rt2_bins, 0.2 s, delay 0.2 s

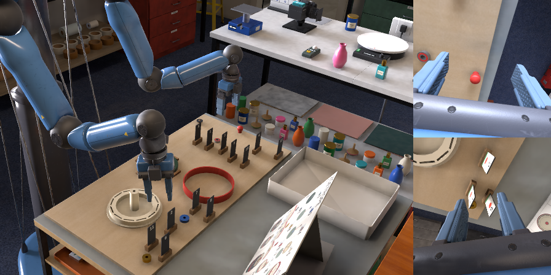R 600 -146 175, 13 1 -99, 80 60 11, 45. L 384 510 102, 0 0 -100, 0 100 0, 94. Base. Camera 1309 -963 1066, -48 69 -54, 80 60 6

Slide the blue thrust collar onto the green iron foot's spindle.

0 125 154 112 131 134 101 133 128 128 128 128 128 128 0 128 128 128
